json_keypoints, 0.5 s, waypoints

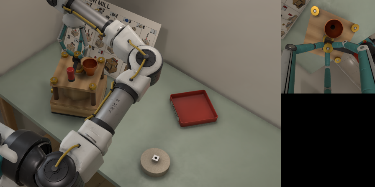R 560 120 263, 0 1 -100, -98 -22 0, 22, tips 0 -18 199, 15 9 199, -16 7 199. Camera -316 -581 1272, 61 29 -74, 50 -86 7
{"arm": {"points": [560.1, 119.4, 383.1, 580.6, 124.7, 263.2, 539.7, 115.4, 263.1], "thumb": [0.0, -17.6, 198.7], "index": [14.6, 9.5, 198.5], "middle": [-15.9, 6.8, 198.6]}}

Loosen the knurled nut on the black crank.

{"arm": {"points": [559.7, 118.2, 383.4, 566.0, 130.8, 263.4, 553.7, 106.2, 263.4], "thumb": [0.0, -7.0, 195.4], "index": [2.6, -1.2, 193.7], "middle": [1.0, 1.1, 192.6]}}
